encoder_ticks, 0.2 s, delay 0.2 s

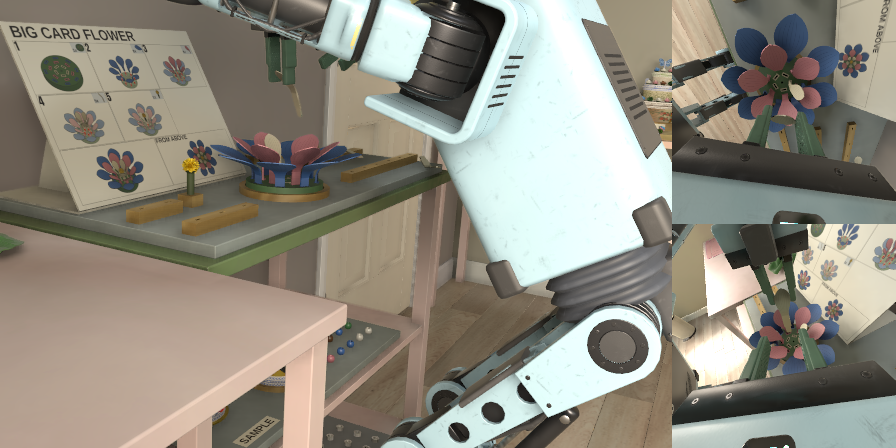R joints 116 57 -65 143 88 -48 20, 373 -54 1045, 25 82 -52, 95 -30 -1, 40. L joints 139 28 -83 111 -68 93 152, 414 60 1019, -1 -10 -100, 91 -41 3, 33. Torso joints 343. Base. Camera -244 1119 1085, 44 -86 -25, -88 -47 5
3371,2699,1308,3678,3054,1503,2274,40,3631,2363,1104,3313,1269,3102,3772,33,343,0,0,2048

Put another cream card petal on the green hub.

3484,2697,1305,3612,3243,1307,2199,40,3641,2314,1035,3326,1179,3160,3716,30,344,0,0,2048
